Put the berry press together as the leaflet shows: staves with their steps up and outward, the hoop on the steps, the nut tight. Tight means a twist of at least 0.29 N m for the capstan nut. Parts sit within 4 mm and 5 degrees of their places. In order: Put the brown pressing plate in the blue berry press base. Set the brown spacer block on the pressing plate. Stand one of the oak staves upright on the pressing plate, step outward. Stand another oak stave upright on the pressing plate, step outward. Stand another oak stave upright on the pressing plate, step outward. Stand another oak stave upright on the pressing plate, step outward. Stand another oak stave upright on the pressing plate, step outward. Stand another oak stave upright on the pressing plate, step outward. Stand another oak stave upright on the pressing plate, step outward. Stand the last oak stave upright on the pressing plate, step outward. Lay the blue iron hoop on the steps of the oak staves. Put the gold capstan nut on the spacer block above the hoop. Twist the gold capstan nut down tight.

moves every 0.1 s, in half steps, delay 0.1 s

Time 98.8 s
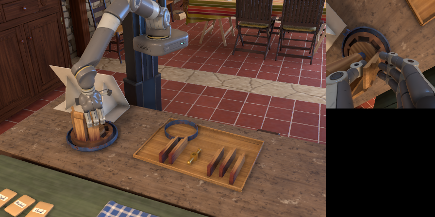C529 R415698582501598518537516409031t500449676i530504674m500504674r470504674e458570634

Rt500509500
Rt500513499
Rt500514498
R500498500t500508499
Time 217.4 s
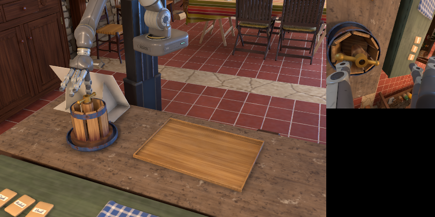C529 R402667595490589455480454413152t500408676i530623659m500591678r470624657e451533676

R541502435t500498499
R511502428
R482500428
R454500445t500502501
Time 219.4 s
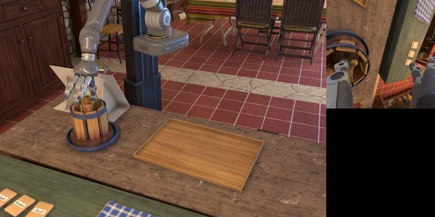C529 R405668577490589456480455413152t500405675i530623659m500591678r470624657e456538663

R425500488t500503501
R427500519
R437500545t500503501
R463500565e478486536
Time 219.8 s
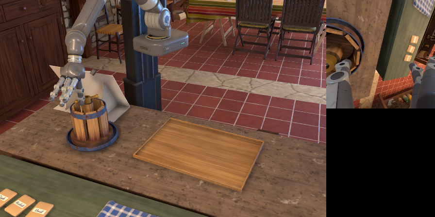C529 R391668579490589456480455413152t500409676i530623659m500591678r470624657e449541664

R493498575
R526500570
R548500556t500498499
R567502531t500497499
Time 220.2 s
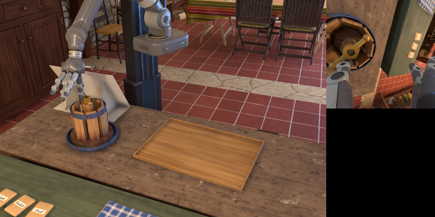C529 R394668594490589455480454413152t500410677i530623659m500591678r470624657e448535673

R573502504t500497499
R563502479t500497499
R544500467
R525500465t500499500
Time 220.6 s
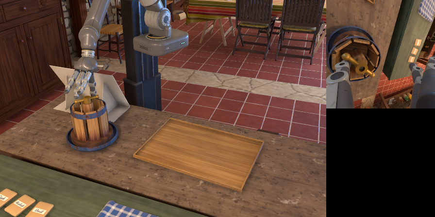C529 R407669592490589456481454413152t500405675i530623659m500591678r470624657e454533673

R515500468
R508500480t500502501
Rt500505502
Rt500507503
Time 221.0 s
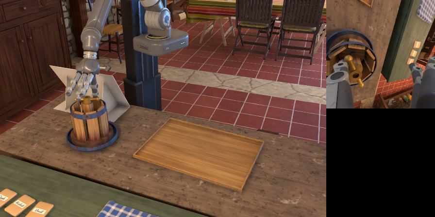C529 R408669588490589456481455413152t500402673i530623659m500591678r470624657e456533670

Rt500508504
Rt500508504
R504498489t500509504
R503498483t500510504
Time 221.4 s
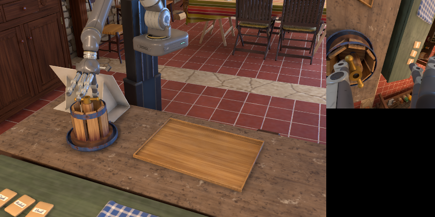C529 R409669588490589456481455413152t500403674i530623659m500591678r470624657e456533670

R503498479t500510504
R503498479t500511505
Rt500513506
Rt500515507
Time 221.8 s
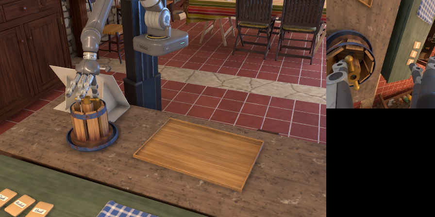C529 R409669586490590457481456412152t500401673i530623659m500591678r470624657e457534668

Rt500517507
Rt500518507
Rt500518508
R500496491t500518507
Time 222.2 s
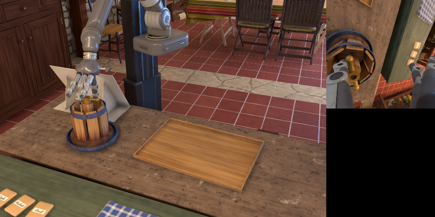C529 R409669586490590457481456412152t500403674i530623659m500591678r470624657e457534668

R499496498t500519508
R499490503t500519507
R498480505t500518507
R498464505
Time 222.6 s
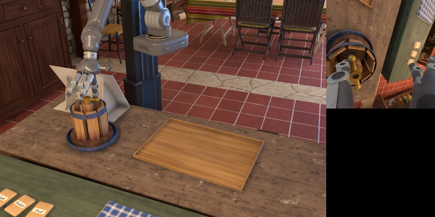C529 R409668588490590457481455413152t500408676i530623659m500591678r470624657e457533669

R497448504
R503434505t500510503
R504424513t500494498
R513414521t500487495
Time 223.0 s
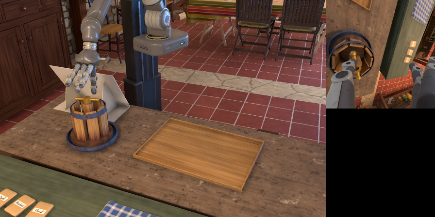C529 R410656589490589456480454413145t500422682i530623659m500591678r470624657e462529675

R516412523t500486495
R514424520
R510442515t500495498
R505468506
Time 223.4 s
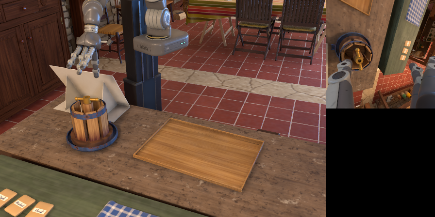C529 R413639594490589455480454414152t500409677i530623659m500591678r470624657e472522685

hold
R502502499
hold
hold
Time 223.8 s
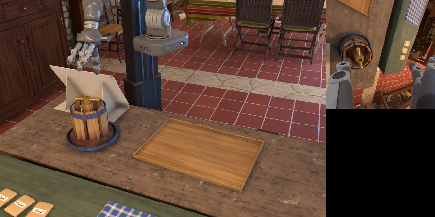C529 R413636595490589456480454413152t500408676i530623659m500591678r470624657e474521688

hold
hold
hold
hold
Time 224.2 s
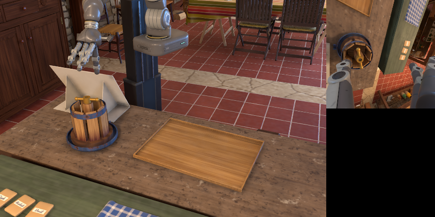C529 R413636595490589456480454413152t500407676i530623659m500591678r470624657e474521688

hold
hold
hold
hold
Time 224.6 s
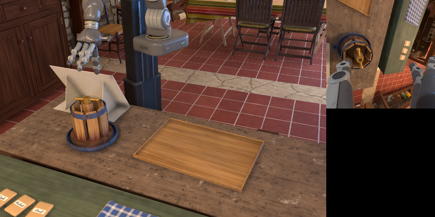C529 R413636595490589456480454413152t500407676i530623659m500591678r470624657e474521688

done
